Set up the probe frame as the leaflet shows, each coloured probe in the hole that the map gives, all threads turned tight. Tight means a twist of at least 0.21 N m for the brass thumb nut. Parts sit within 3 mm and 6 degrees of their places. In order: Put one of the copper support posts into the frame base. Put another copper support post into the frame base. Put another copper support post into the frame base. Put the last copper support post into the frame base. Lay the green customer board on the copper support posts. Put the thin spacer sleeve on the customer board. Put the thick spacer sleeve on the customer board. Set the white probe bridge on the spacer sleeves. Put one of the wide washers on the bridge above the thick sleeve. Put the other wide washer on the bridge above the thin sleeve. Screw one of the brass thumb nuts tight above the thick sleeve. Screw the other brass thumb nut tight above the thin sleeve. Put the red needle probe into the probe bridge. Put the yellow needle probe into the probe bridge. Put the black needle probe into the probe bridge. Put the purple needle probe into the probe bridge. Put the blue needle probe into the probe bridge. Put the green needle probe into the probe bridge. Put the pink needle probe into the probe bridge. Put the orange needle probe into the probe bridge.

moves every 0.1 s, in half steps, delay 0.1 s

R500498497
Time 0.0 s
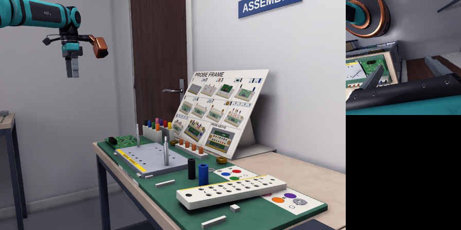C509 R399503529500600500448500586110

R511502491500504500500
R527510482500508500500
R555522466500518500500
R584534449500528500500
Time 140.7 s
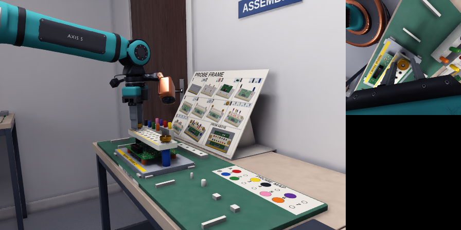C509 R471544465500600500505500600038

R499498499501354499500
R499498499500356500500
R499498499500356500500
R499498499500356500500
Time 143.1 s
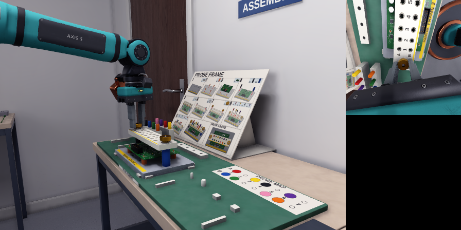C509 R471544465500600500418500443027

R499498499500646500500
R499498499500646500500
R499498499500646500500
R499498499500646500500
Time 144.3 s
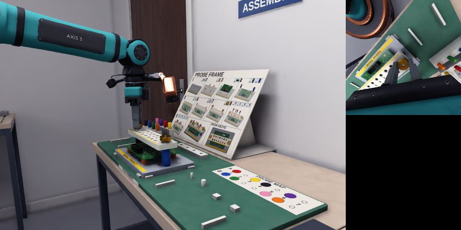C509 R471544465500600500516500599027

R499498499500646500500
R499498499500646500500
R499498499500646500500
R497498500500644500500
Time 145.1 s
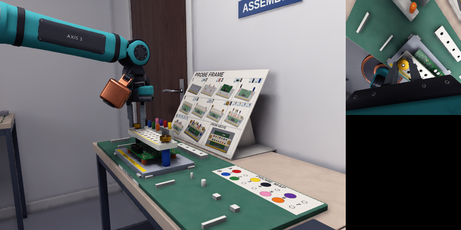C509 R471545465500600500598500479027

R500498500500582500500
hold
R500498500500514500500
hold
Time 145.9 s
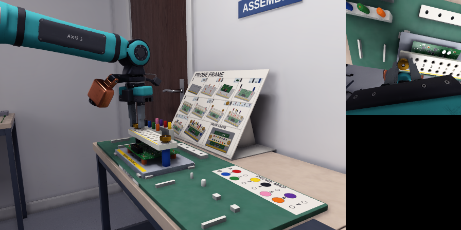C509 R471545465500600500580500440038

R499498499500370500500
R497498497500358500500
R497498497500354500500
R499498499500352500500
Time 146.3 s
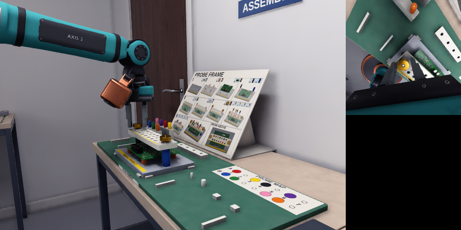C509 R471545465500600500600500500038

R499498499500352500500
R499498499501352499500
R499498499501352499500
R499498499501352499500
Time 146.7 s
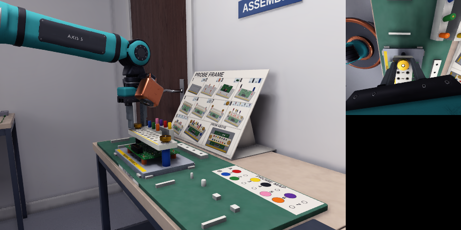C509 R471545465500600500560500580038

R499498499500352500500
R499498499500352500500
R499498499500352500500
R499498499500352500500
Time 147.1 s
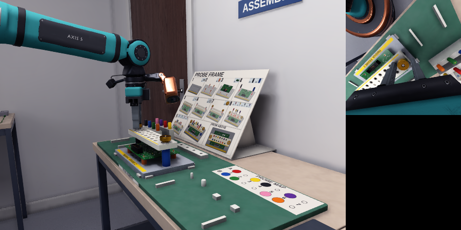C509 R471545465500600500492500600038

R499498499501352499500
R499498499500352500500
R499498499500352500500
R499498499500354500500
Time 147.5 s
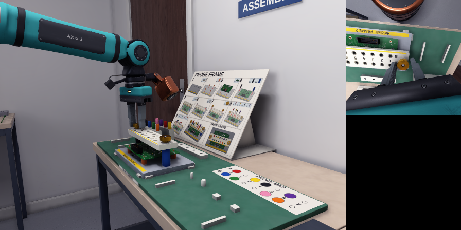C509 R471545465500600500421500562038

R499498499501354501500
R499496499501352501500
R499496499501352501500
R499498499500352500500
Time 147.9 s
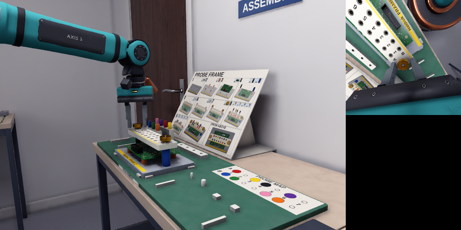C509 R471545465500600500401500485038

R499498499500358500500
R499498499500394500500
R499498499500442500462
R499498499500516500500
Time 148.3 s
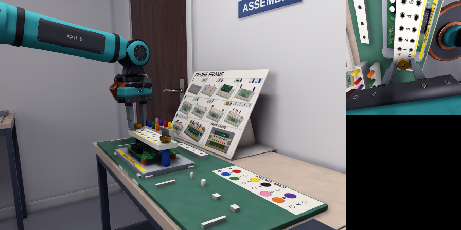C509 R471545465500600500436500423038

R499498499500578500500
R499498499500620500500
R499498499500640500500
R499498499500646500500
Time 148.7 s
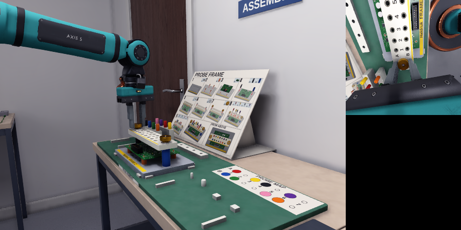C509 R471545465500600500407500462027

R499498499500648500500
R499498499500646500500
R499498499500646500500
R499498499500646500500
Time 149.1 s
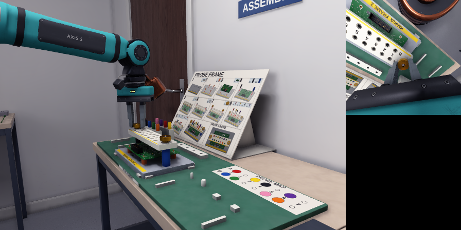C509 R471545465500600500409500542027

R499498499500648500500
R499498499500648500500
R499498499500648500500
R497498500500646500500
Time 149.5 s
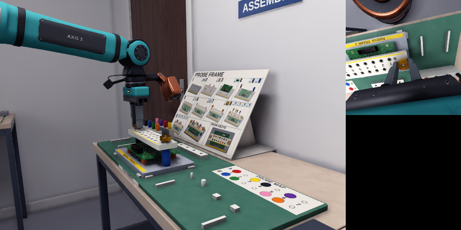C509 R471545465500600500459500591027

R497498500500646500500
R497498500500646500500
R497498500500642500500
R497498500500606500500
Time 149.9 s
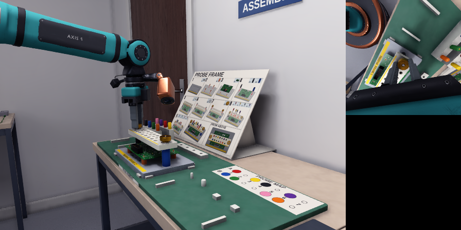C509 R471545465500600500538500592027

R497498500500564500500
hold
hold
hold
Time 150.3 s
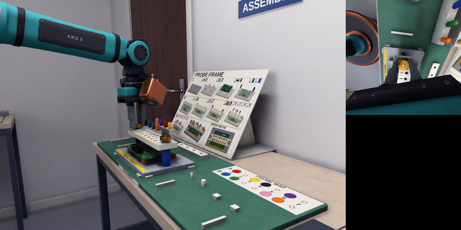C509 R471545465500600500568500573027

hold
R500498500500504500515
hold
hold
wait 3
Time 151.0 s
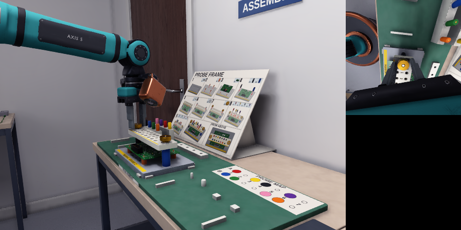C509 R471545465500600500569500573042

R497498497
hold
hold
hold
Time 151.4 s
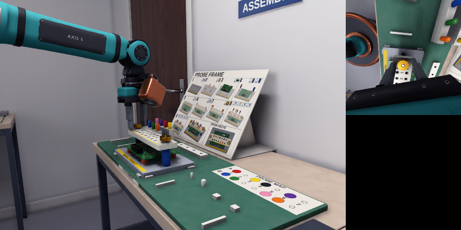C509 R471545465500600500570500572042

R499482499
R501466501
R506452514501502499500
R516450530500504500482
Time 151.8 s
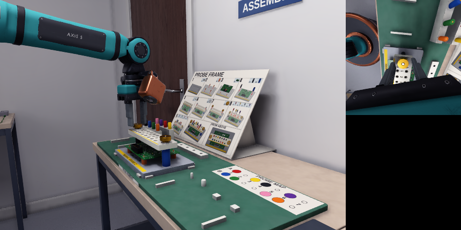C509 R471541466500600500570500572042

R530470559500512500500
R544494586500518500500
R553514605500524500500
R558522612500528500500
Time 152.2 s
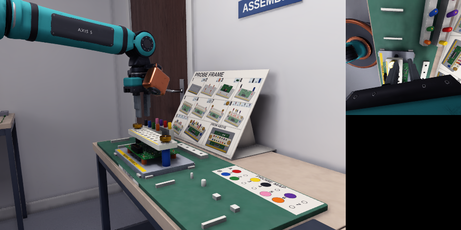C509 R476538475500600500574500567024

R561526615500530500500
R559526613501530499500
R556524608501526499500
R548522595503522500500
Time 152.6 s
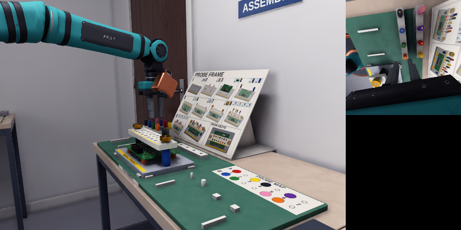C509 R487543496500600499585500553024

R538516575501516501500
R528512552
R516506530
R506500514501502499500
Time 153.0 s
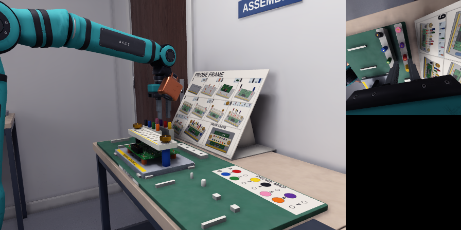C509 R492545506499600500589501547024

hold
hold
hold
R500498497
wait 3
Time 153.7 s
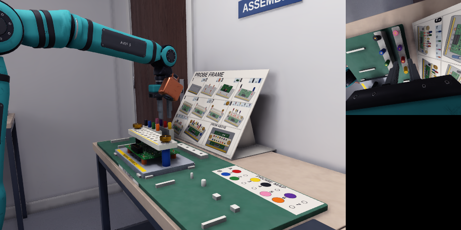C509 R493545507500600500589500546024

hold
hold
R500498497
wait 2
R497510497
R497522497
R497532497
R497530497
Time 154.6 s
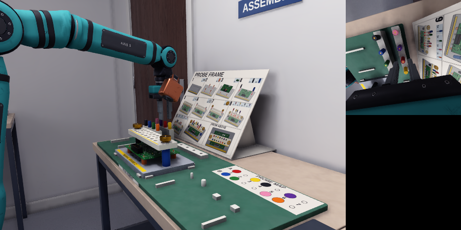C509 R492547507500600500589500546024

R499520499
hold
R500502497
hold
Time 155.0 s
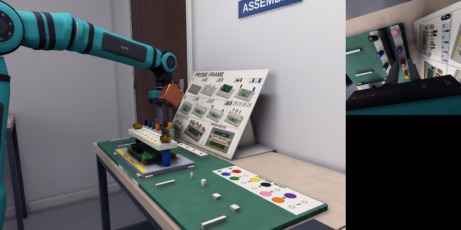C509 R492551507500600500589500546024

R500498497500500500476
hold
hold
hold
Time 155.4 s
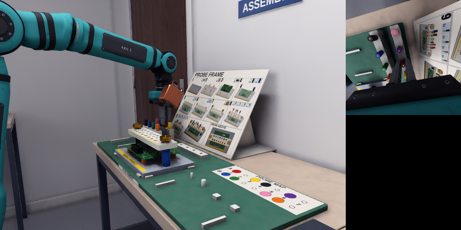C509 R492551507500600500589500546011

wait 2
R499478499
R499454499
R499418499
R497396492
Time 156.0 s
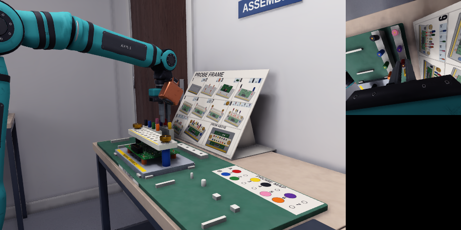C509 R492547507500600500589500546011

R487400461
R475418423
R465442387
R458456365
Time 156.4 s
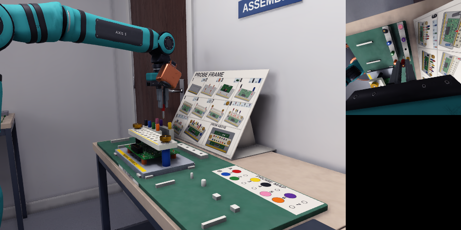C509 R490533500500600500589500546011

R456468355
R456472355
R457476363
R462480376
